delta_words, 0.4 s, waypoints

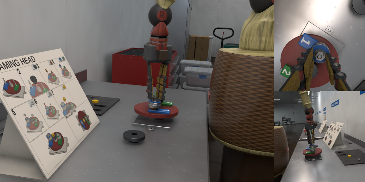R 79 255 1043, 0 100 0, -92 0 -39, 26. Camera 373, 1 23 97, 100 -5 0

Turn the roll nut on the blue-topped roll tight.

R left 1 up 1 ccw 16 close 19
